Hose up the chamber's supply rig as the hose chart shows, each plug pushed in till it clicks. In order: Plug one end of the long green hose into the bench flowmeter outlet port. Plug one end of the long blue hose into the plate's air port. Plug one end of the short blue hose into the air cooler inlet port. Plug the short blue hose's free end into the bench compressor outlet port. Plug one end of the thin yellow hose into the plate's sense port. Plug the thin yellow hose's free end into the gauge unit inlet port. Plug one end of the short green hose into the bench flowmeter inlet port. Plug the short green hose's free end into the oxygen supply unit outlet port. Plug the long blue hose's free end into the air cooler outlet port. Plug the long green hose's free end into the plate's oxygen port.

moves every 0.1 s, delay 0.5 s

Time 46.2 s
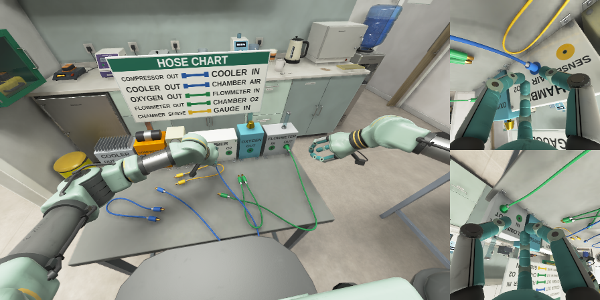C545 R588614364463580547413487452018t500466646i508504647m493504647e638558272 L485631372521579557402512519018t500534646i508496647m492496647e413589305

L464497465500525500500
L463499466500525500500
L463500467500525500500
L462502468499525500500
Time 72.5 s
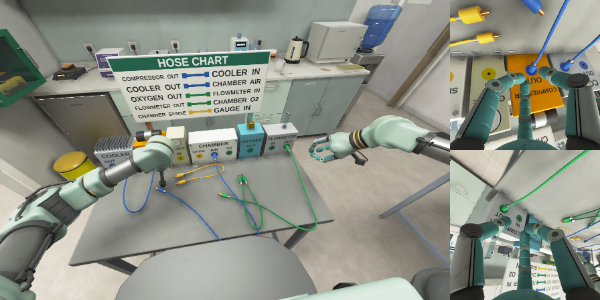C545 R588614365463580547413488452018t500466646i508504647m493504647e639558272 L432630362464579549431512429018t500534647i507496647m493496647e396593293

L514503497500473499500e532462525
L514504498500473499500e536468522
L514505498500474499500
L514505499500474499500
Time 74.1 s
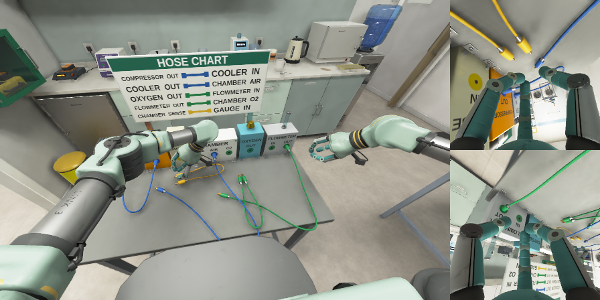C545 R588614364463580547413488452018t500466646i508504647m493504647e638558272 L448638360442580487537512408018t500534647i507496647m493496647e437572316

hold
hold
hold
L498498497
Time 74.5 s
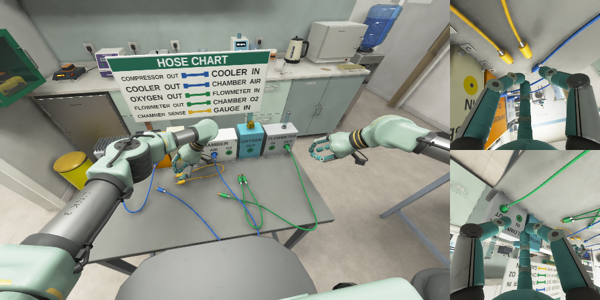C545 R588614364463580547413488452018t500466646i508504647m493504647e638558272 L449640360443580481547513413018t500534647i507496647m493496647e441574316

hold
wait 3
L502506500
L504515501500501500500
L505527501
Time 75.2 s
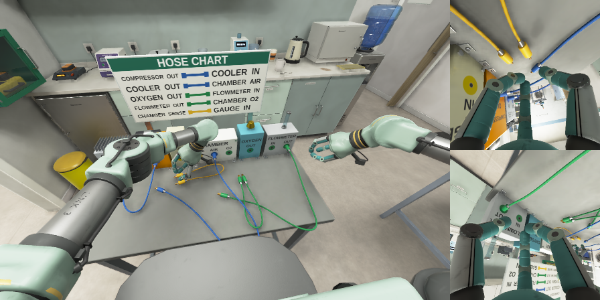C545 R588614364463580547413488452018t500466646i508504647m493504647e638558272 L449640359443580481547513413018t500534647i507496647m493496647e441574316

L504534500500502500500
L502532499
L500524498
L499513498
hold
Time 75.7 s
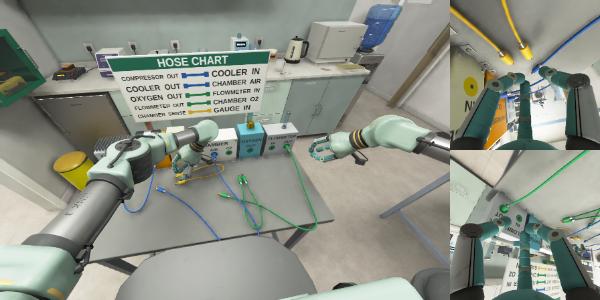C545 R588614364463580547413488452018t500466646i508504647m493504647e638558272 L449642360443580481547513413018t500534647i507496647m493496647e442575315

hold
hold
hold
hold
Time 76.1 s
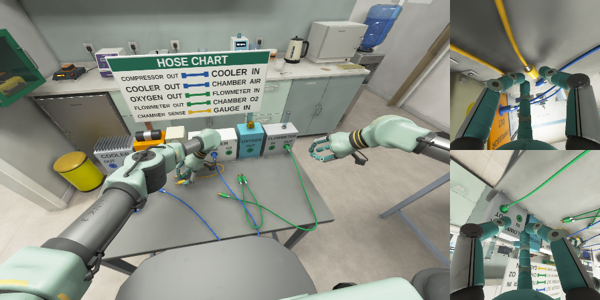C545 R588614364463580547413487452018t500466646i508504647m493504647e638558272 L450652360443580482546512412018t500534647i507496647m493496647e449582313

hold
L499498497
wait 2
Lt500495500i496502500m504502500
hold
Lt500495500i496502499
Lt500495500
L499497497t500495500
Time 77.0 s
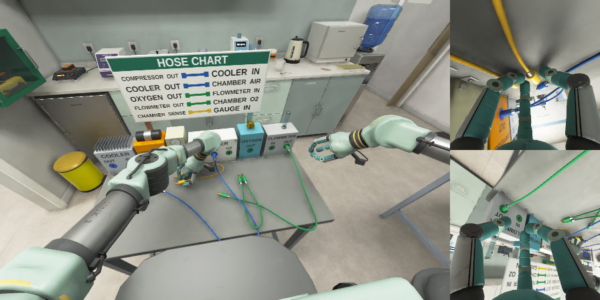C545 R588614364463580547413488452018t500466646i508504647m493504647e638558272 L450654361443580482545513412018t500534647i507496647m493496647e450583313

Lt500495498i490505494m510505494
Lt500484493i476513483m524513482
L499498497t500473486i465520468m535519467
Lt500470483i462521461m538520461
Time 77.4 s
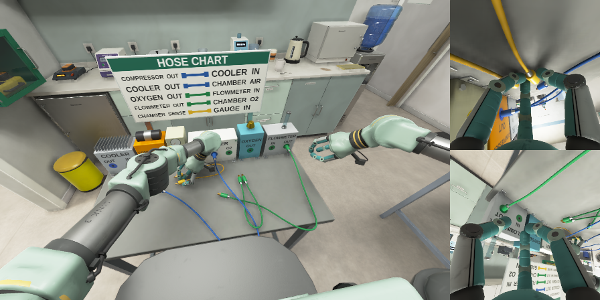C545 R587614364463580547413488452018t500466646i508504647m493504647e638558272 L450654360443580482545513412012t500529647i507497648m494497648e450583313

Li463520462
Lt500471484
Lt500472485
hold
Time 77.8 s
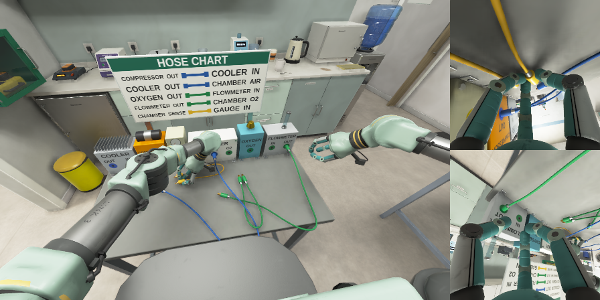C545 R588614364463580547413488452018t500466646i508504647m493504647e638558272 L450654360443580482545513412008t500526646i505498647m495499647e450583313

hold
L496491493500503499500
L492483488500506499500
L486478482500511499500
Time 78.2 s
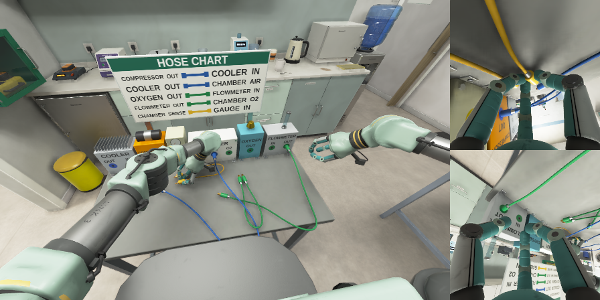C545 R588614364463580547413488452018t500466646i508504647m493504647e638558272 L450654360443580482545513412006t500524645i505498647m495498647e450583313

L481478476500516500500
L478481471500520500500e440488495
L477482467500523500500e442490492
L477484464500524500500
L477485463499525500500
L476486463499525500500
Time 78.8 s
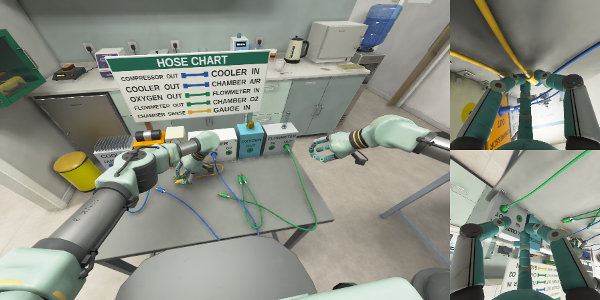C545 R587614364463580547413487452018t500466646i508504647m493504647e638558272 L449650358443581485541512409006t500524645i505498647m495498647e440581314

L476487463499525499500
L479487462499524499500
L483488462499524499500e460500479
L497490474500524500500e475506485
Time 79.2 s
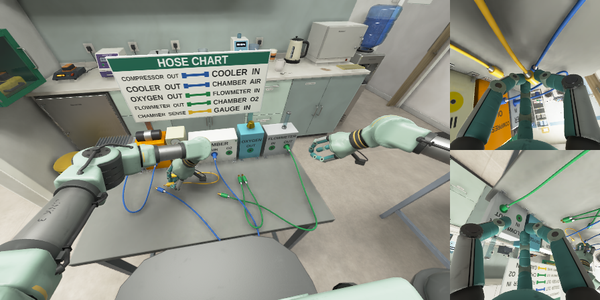C545 R588614364463580547413488452018t500466646i508504647m493504647e639558272 L442645350441581500518513403006t500524645i505498647m495498647e421576312

L513493490500525500500
L527497507500525500500
L533500517500525500500
L534502522499525500500
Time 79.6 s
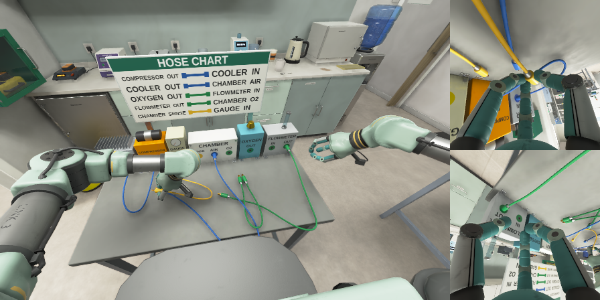C545 R588614365463580547413487452018t500466646i508504647m493504647e638558272 L435641339443581515491512401006t500524645i505498647m495498647e404574306

L533503523500525499500
L531502524500525499500
L530502524500525499500
L530502525500525500500
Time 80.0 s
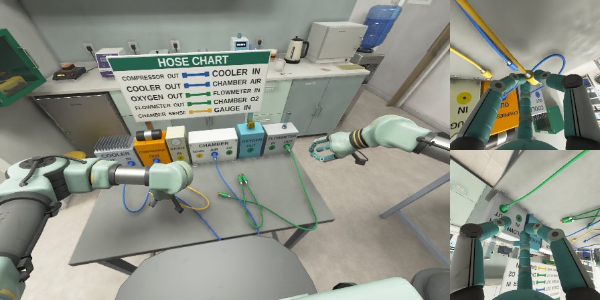C544 R588614365463580547413488452018t500466646i508504647m493504647e639558273 L437638334450581530464512407006t500524645i505498647m495498647e399576303

L530503526500525500500
L530503527500525500500
L529503527500525499500
L528503527500526499500
